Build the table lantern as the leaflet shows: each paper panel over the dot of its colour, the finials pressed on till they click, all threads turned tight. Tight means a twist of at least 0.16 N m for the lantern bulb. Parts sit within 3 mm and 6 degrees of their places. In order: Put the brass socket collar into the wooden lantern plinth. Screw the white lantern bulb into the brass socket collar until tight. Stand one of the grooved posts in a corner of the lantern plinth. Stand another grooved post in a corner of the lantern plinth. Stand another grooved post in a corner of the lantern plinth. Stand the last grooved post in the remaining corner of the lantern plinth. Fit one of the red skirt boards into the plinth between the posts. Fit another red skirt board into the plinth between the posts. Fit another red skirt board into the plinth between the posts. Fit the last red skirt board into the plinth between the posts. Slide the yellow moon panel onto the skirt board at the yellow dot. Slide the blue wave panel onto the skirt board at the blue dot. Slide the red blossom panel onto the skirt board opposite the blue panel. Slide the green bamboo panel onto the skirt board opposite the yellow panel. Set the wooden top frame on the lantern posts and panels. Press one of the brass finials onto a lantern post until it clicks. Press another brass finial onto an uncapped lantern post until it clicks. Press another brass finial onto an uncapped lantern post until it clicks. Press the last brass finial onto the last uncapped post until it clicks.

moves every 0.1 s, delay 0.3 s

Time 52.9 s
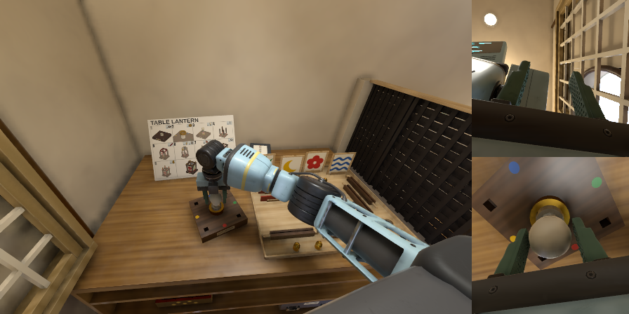C535 R480628359499600500599501515055e544578316 L428597228481413544404508474052e445604139

R500500500500445500500
R500500501500445500500
R500500500499445500500
R500500500499445500500
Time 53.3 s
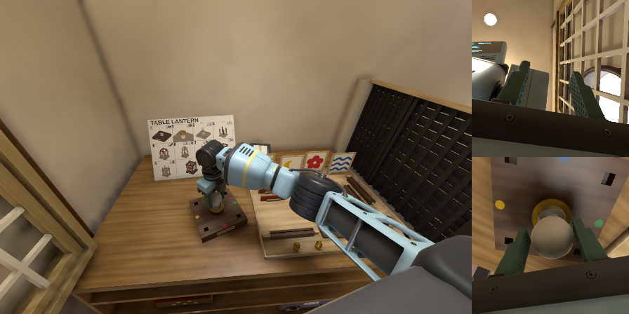C535 R479629358499600500556500583055e545576317 L428597228481413545404508474052e445604139

R500500500500445500500
R500500500500445500500
R500500500500445500500e502493503
R500500500500446500500
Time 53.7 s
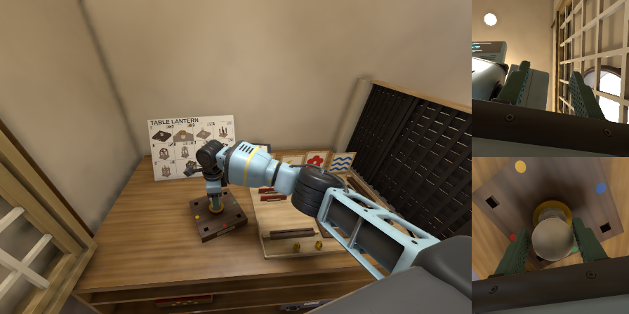C535 R479628358499600500477500597055e545573318 L428597227481413544404508474052e445604139

R500500500500446500500
R500500500499445500500
R500500500499445500500
R500500500500445501500
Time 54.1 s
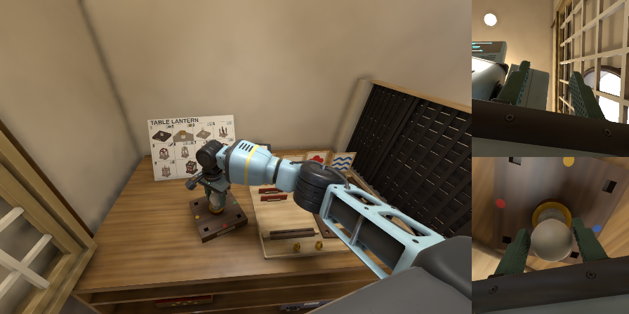C535 R480628358499600500414499550055e546571319 L428597227481413545404508474052e445603138

R500500500500447501500
R500500500500465500500e500494501
hold
R500499500500498500500
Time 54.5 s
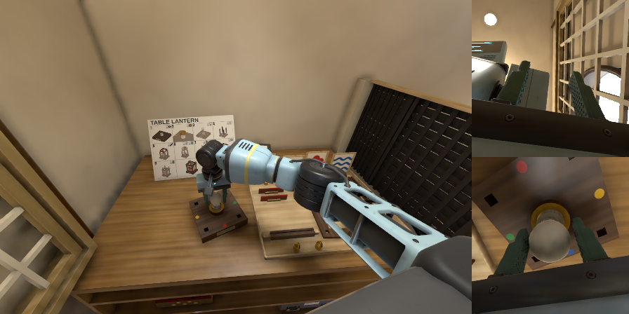C535 R480628358499600500404499471055e546570319 L428597227481413544404508474052e445604138

hold
hold
R500500500500501500460
R500500500500500500460
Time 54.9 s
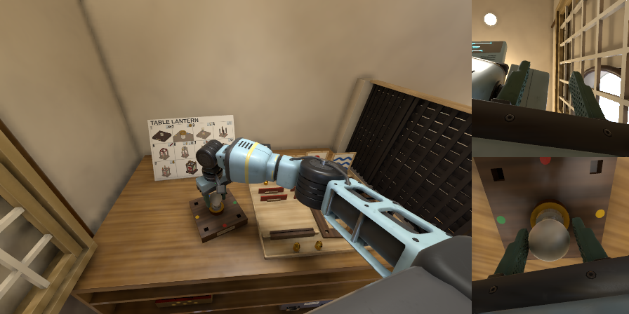C535 R480628358499600500418499443055e546568320 L428597227481413544404508474052e445604139

R500500500500500500460
R499500499500500500490
R499500499500500500490
R499500499500500500490
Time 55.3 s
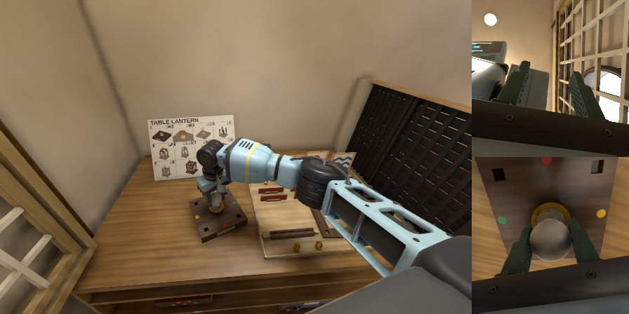C535 R480628359499600500418499443044e546568320 L428597227481413545404508474052e445604139

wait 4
R499501499500507500500
R499501499500523500500
R499502499500536500500
R499502499500541500500
R499503500500541500500
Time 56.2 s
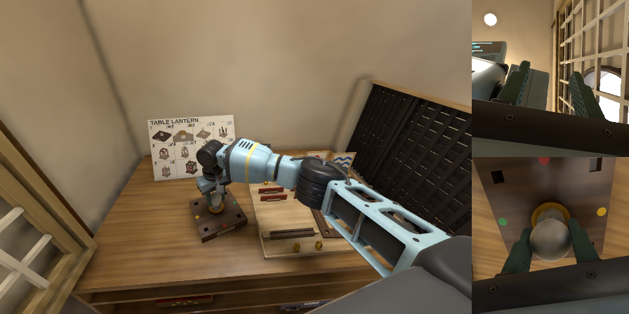C535 R480628359499600500413500450044e546568320 L428597227481413544404508474052e445604139

R499502500500541500500
R500502500500542500500
R500502500500542500500
R500502499500541500500
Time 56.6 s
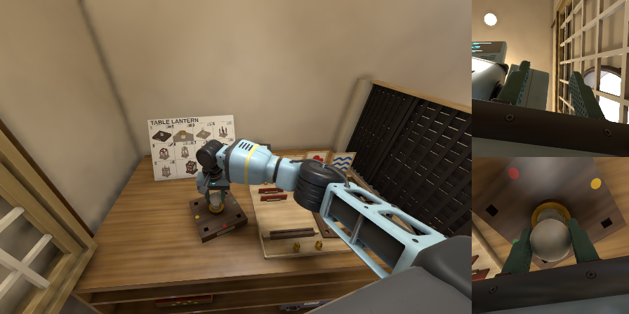C535 R479628359499600500400499507044e546570319 L428597228481413544404508474052e445604139

R501502499500541500500
R501502499500541500500
R501502499500535500500
R501502499500524500500
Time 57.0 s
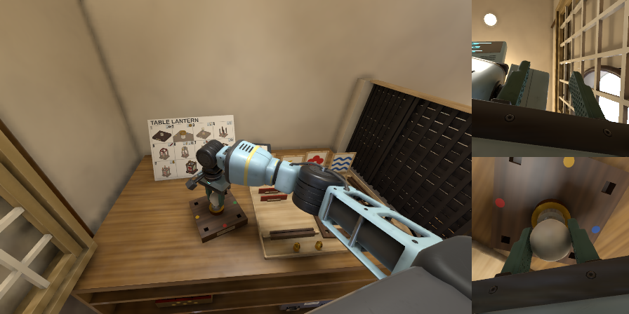C535 R479628359499600500422499563044e545572318 L428597227481413545404508474052e445604139

R501502499500516500500
R501502499500514500500
R502502499500514499500
R502502498500514499500
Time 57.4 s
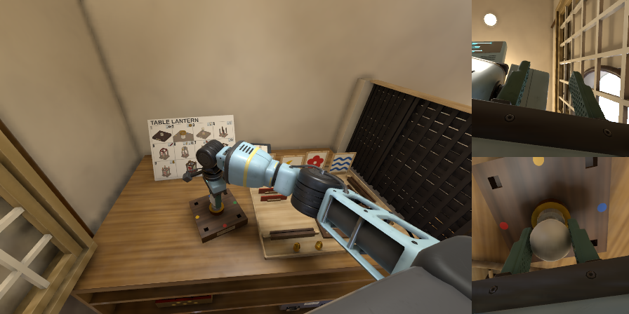C535 R479629359499600500456499590044e545574318 L428597227481413545404508474052e445604139

R502502498500514500500
R502502498500514500500
R502503498500514500500
R502503498500514500500
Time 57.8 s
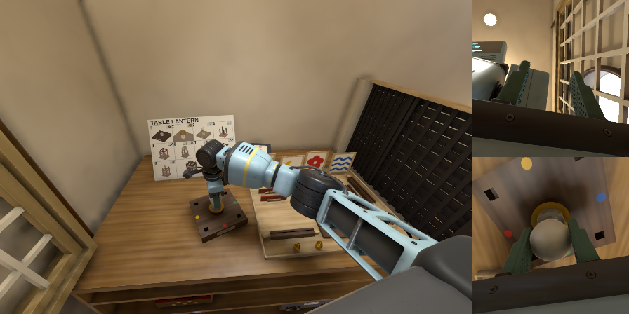C535 R479629359499600500475500597044e545575317 L428597227481413545404508474052e445604138

R502502498500514500500
R502503498500514499500
R502503498500514499500
R502503498500514500500
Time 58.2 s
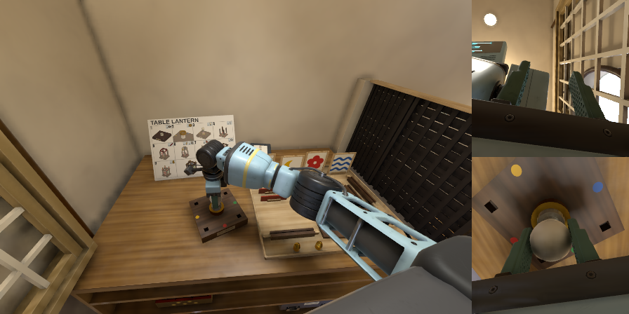C535 R479629359499600500495500600044e545575317 L428597227481413545404508474052e445604139

R502502497500514500500
R502502497500514499500
R502503497500517499500
R502503497500527499500
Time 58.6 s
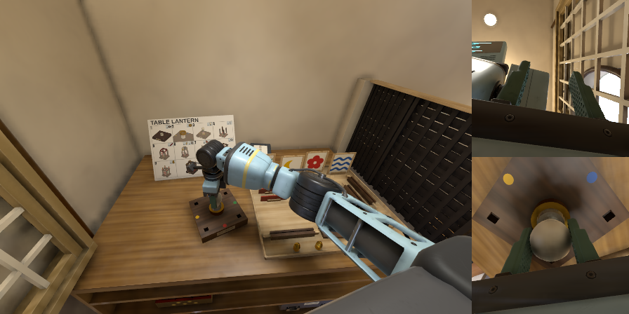C535 R479629359498600500515500599044e545576317 L428597227481413545404508474052e445604138

R502503497500536499500
R502502497500535499500
R501503496500525500500
R501502496500517500500
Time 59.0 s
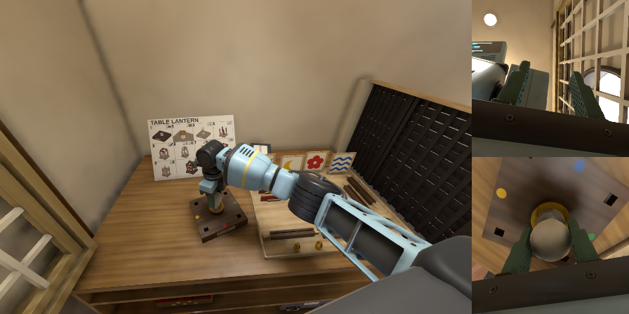C535 R479629359499600500547500589044e544577316 L428597227481413545404508474052e445604138

R501502496499514499500
R501503496499513499500
R501503496499514499500
R501503496499514499500
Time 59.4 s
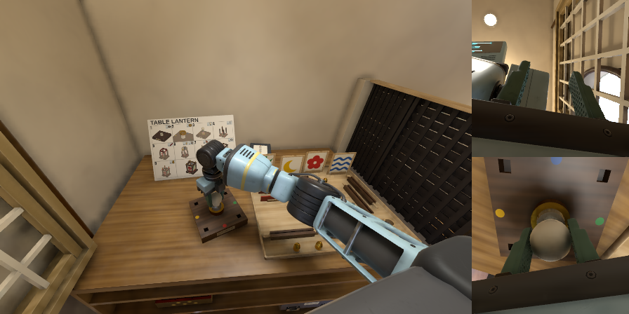C535 R479629359498600501574501567044e544579315 L428597227481413545404508474052e445604138

R501503496499514500500
R501503496499513500500
R501502496499513499500
R501503496499514499500
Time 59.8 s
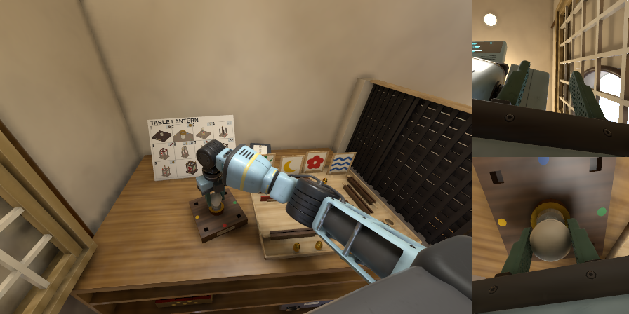C535 R479629359499600501586501551044e543580315 L428597227481413545404508474052e445604138

R500503496499514500500
R500502495499514500500
R500503495499514500500
R500503495499513500500
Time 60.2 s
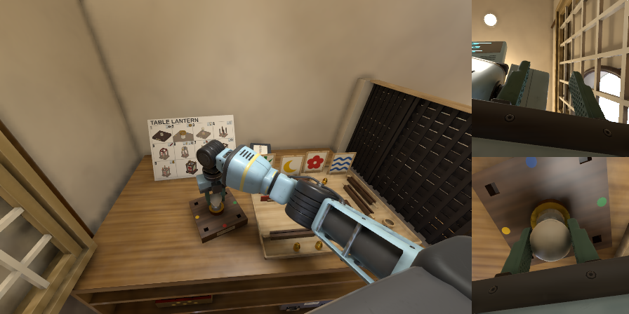C535 R480629359499600501594501533044e543581315 L428597227481413545404508474052e445604138

R500502495499513500500
R500502495499516500500
R500503495499526500500
R500503495499536500500
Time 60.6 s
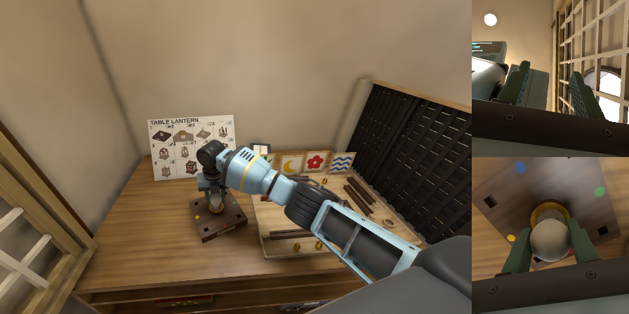C535 R480629359499600501599501514044e542582314 L428597227481413545404508474052e445604138

R500502495499540500500
R499502495499541500500
R499502495499541500500
R499502495499541500500
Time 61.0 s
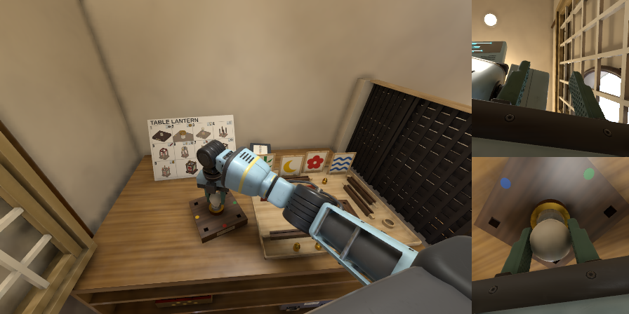C535 R480629359499600501596501472044e542584313 L428597227481413545404508474052e445604138

R498502495499541500500
R498503496499541500500
R498502496499541500500
R498502496499541500500
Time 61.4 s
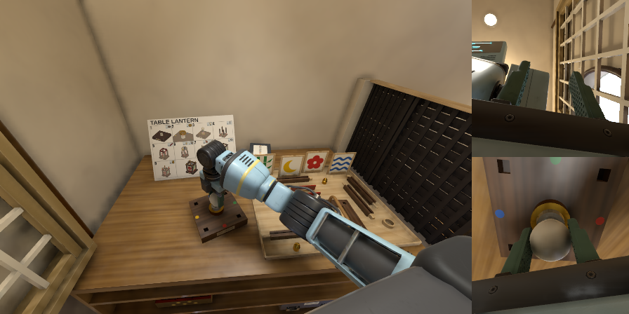C535 R480629359499600501563501422044e540587311 L428597227481413545404508474052e445604138

R498502496499535500500
R498502496499520500500
hold
hold
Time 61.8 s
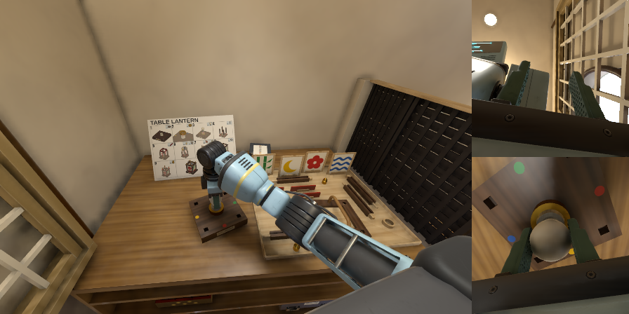C535 R480629359499600501508501400044e537589309 L428597227481413545404508474052e445604139

R500500500500500500500
hold
hold
hold
R499500499500500500511
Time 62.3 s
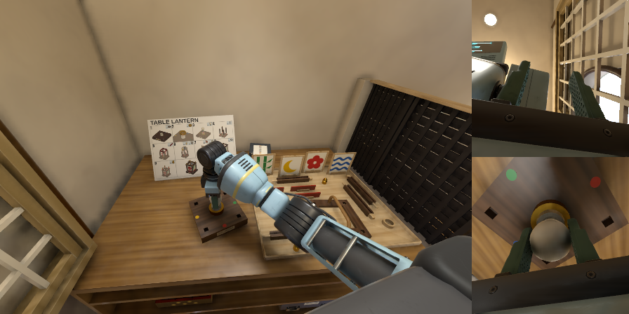C535 R480629359499600501497501400044e537590308 L428597227481413545404508474052e445604139

hold
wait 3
R500500500
hold
R500501500499487500500
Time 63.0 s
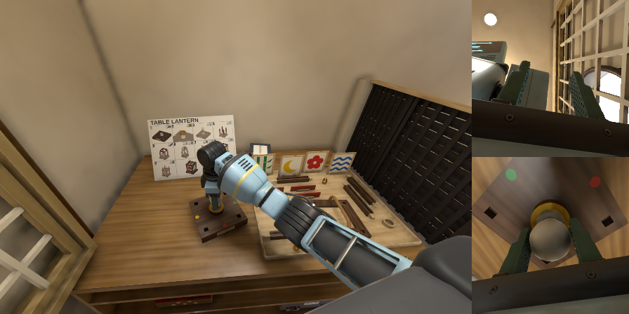C535 R480629359499600501497501400054e537590308 L428597227481412544404508474052e445604139

R499502498499466500500
R499502498500452500500
R499501499500449500500
R499500500500449500500
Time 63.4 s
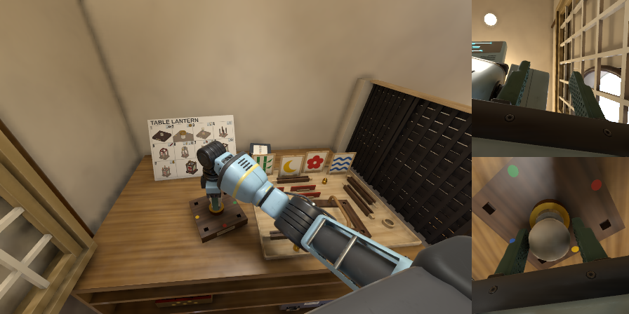C535 R480629359499600500511500401055e537590308 L428597227481413544404508474052e445604139

R500500500500449500500
R501500500500449500500e508491507
R500500500499448500500
R500500501499448500500
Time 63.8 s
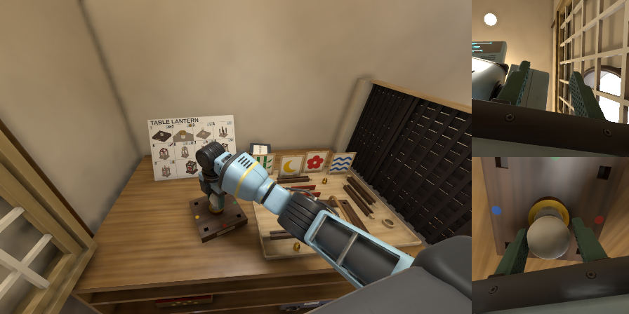C535 R479630359499600500577501436055e539588310 L428597227481413544404508474052e445604139

R500501500499449501500
R500500500500449501500
R500500500500449500500
R500500500500449500500
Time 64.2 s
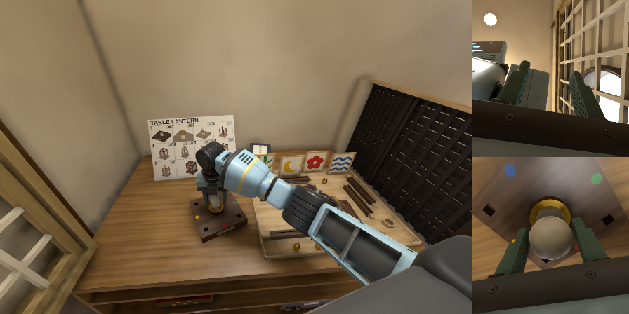C535 R479630359499600500600501507055e541584313 L428597227481413544404508474052e445604139

R500500500500449500500
R500500500500448500500
R500500500500448500500
R501500500500449500500e504491504
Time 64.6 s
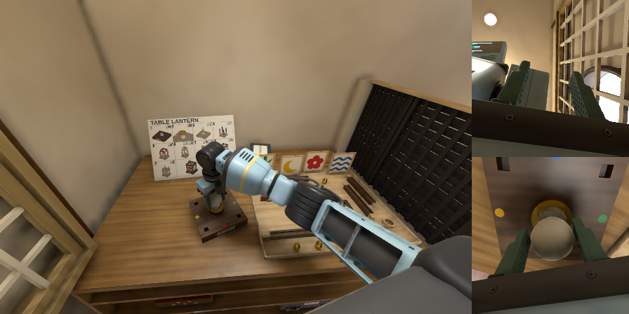C535 R480630359499600500567500574055e543582314 L428597227481413544404508474052e445604139

R500500500500449500500
R500500500499449500500
R500500500499448500500
R500499500500448501500
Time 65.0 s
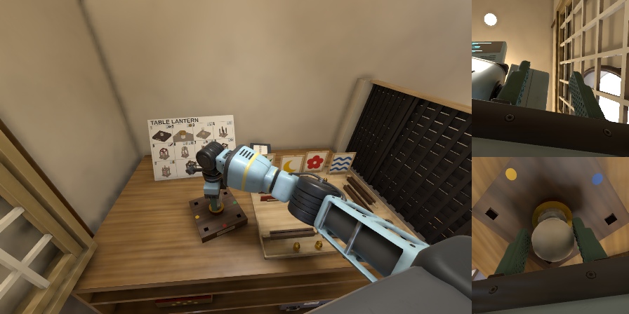C535 R480630359499600501497499600055e544579316 L428597228481412544404508474052e445604139

R500500500500449500500
R500500500500449500500
R500500500500449500500
R500500500500462500500
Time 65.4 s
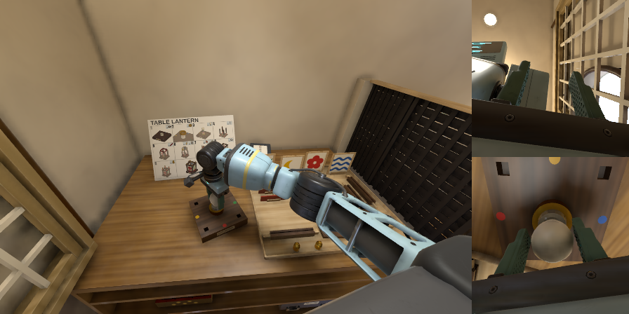C535 R480630359499600500428499569055e545576317 L428597228481413544404508474052e445604139

R500500500500482500500
hold
hold
R500500500500501500460
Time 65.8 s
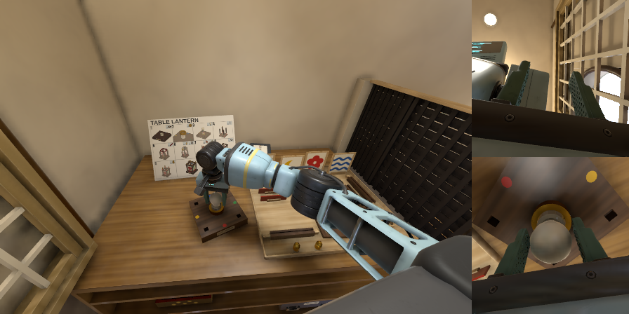C535 R479630359499600500401499514055e545575318 L428597228481413544404508474052e445604139

R500500500500501500460
R500500500500500500460
R500500500500500500490
R500500500500500500490
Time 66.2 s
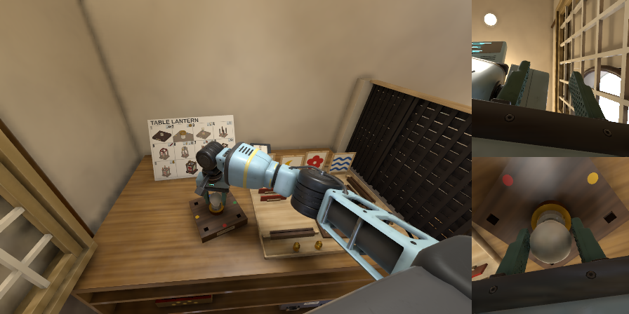C535 R479630359499600500401499513046e545575318 L428597228481413544404508474052e445604139

R500500500500500500490
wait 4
R500501500500504500500
R500501500500518500500
R500502500500533500500
R500502500500539500500
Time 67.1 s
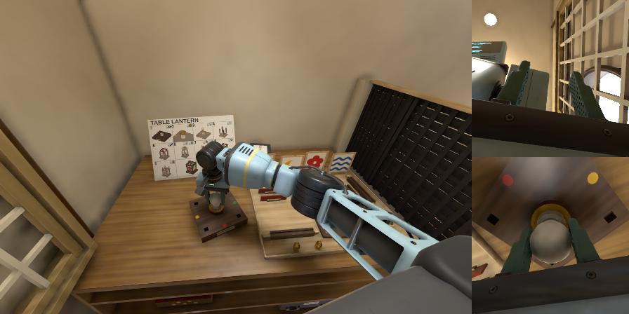C535 R479630359499600500401499514044e545575318 L428597228481413544404508474052e445604139

R500502500500540500500
R501502500500540500500
R501502499500541500500
R501502499500541500500
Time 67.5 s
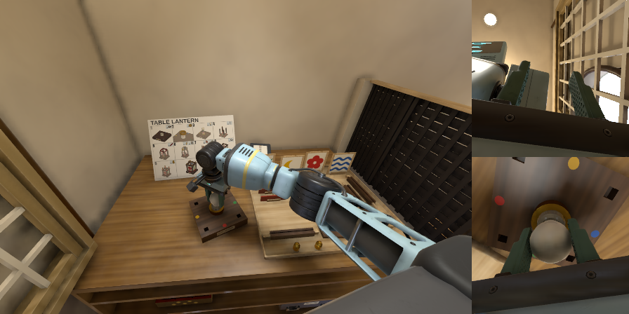C535 R479630359499600500418499557044e544576317 L428597228481413544404508474052e445604139

R501502499500536500500
R502502499500526500500
R502502498500518500500
R502502498500514500500
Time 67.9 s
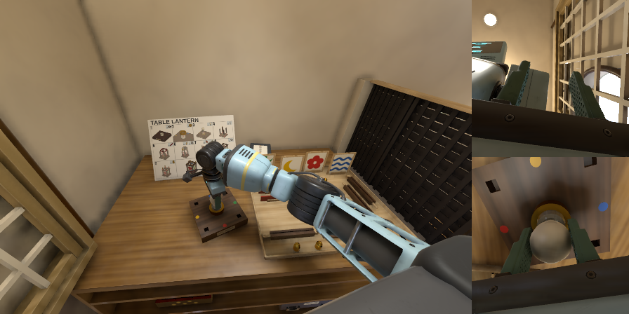C535 R479630359499600500464500593044e544578316 L428597228481413545404508474052e445604139

R502502498500513500500
R502502498500513499500
R502502498500514499500
R502502497500514499500
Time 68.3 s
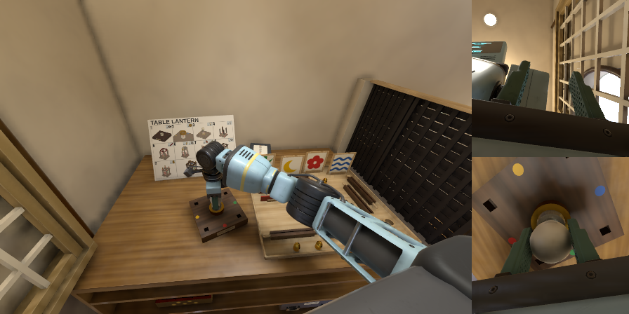C535 R479630359498600500490500600044e543580315 L428597228481413545404508474052e445604139

R502502497500519499500
R502502497500529499500
R502502497500537499500
R502502497500540499500
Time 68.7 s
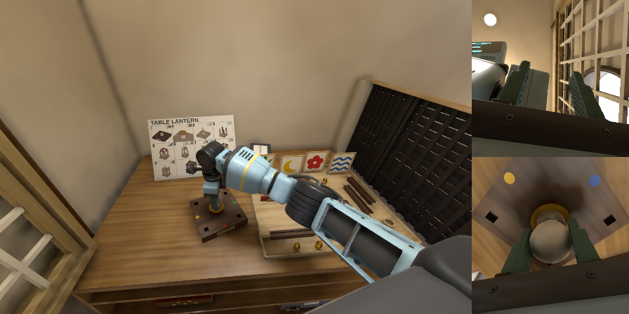C535 R479630359499600500512500599044e543580315 L428597228481413545404508474052e445604139

R502503496500540499500
R502502496500538499500
R502502495500531499500
R501502495500524499500
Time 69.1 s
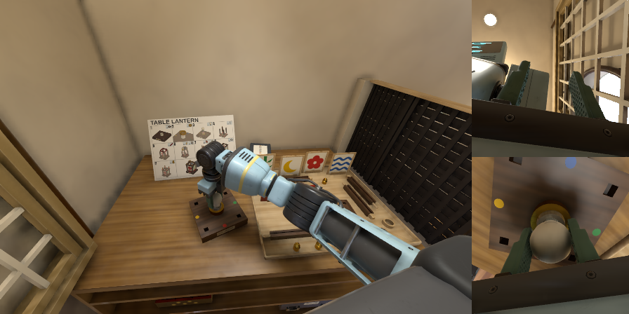C535 R479630359498600500561501579044e542582314 L428597228481413545404508474052e445604139

R501503495499521499500
R501502495499519499500
R500499499500496500500
hold
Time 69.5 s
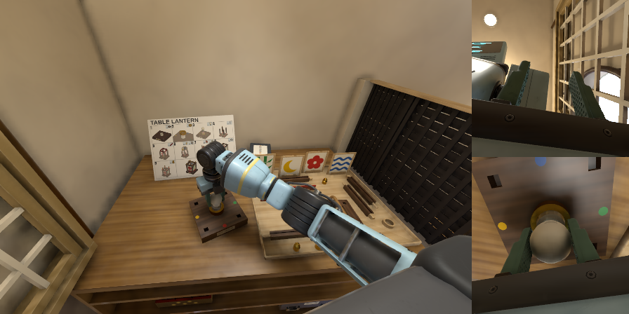C535 R479630360498600501589501546044e541585312 L428597228481413545404508474052e445604138

hold
hold
hold
R500499499500505500500
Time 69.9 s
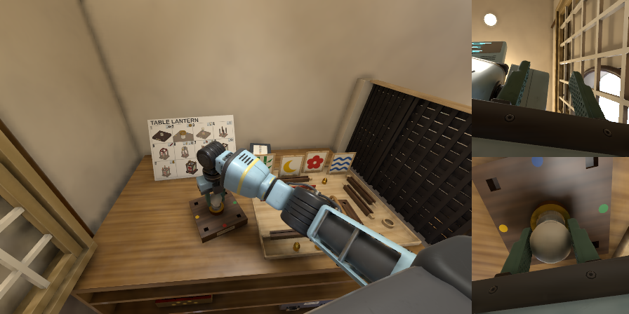C535 R479630360498600501589501545044e540585312 L428597228481413545404508474052e445604139

R500499499500512500500
R500499499500516500500
R500499499500516500500
R500499499500510500500
hold
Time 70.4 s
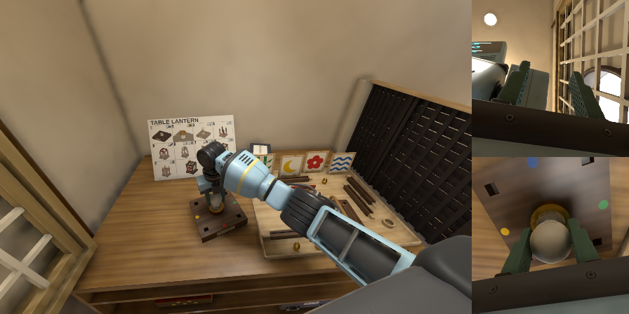C535 R479630360498600501594501535044e540585312 L428597228481413544404508474052e445604139

hold
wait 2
R499499499500501500516
hold
hold
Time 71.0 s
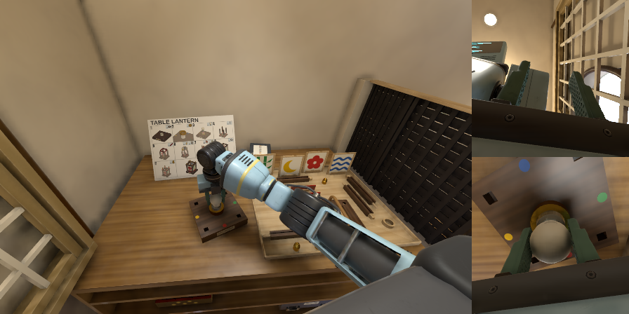C535 R479630360498600501597501524044e540586312 L428597228481413545404508474052e445604139

R500500500
hold
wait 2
R500490500
R500480500
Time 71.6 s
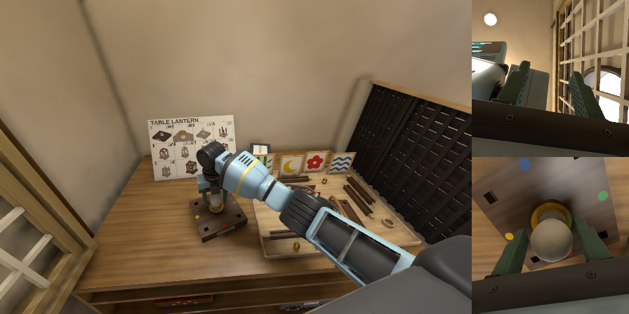C535 R479630360498600501597501523060e540586312 L428597228481413545404508474052e445604139

R500470500
R501466500
R500468500
R500476500
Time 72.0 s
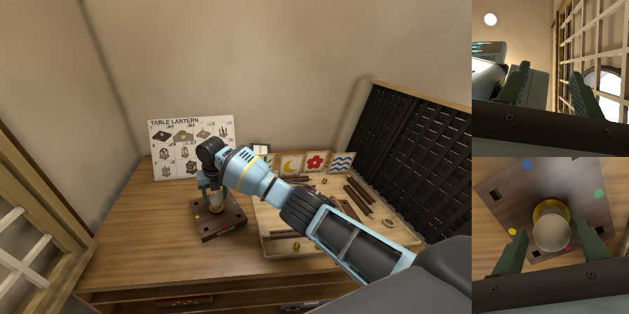C535 R479624360498600501597501523060e540584312 L428597228481412544404508474052e445604139

R500487500
hold
R500500500
hold
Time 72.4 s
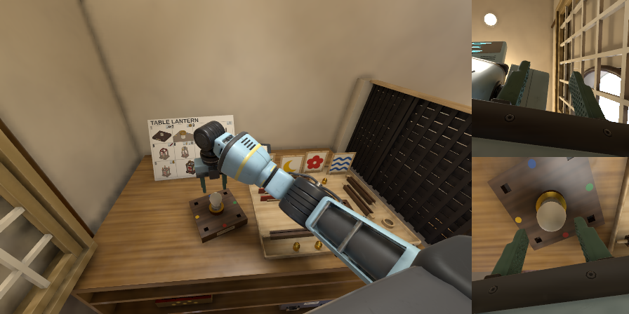C535 R479612360498600501597502524060e539579315 L428597228481413544404508474052e445604139

B501499501
B507495510
B517488526
B525481539
B528479543
B524482535
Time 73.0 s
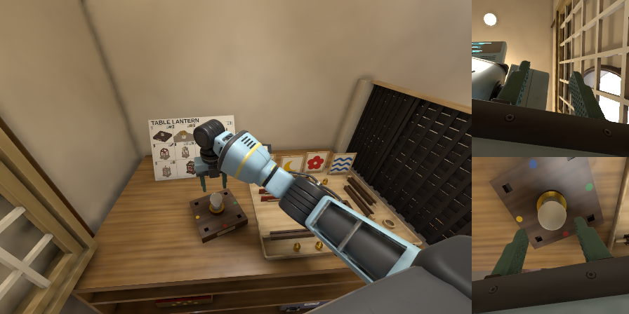C535 R479611360498600501597501524060e539579316 L428597228481412544404508474052e445604140

B513490520
hold
hold
hold
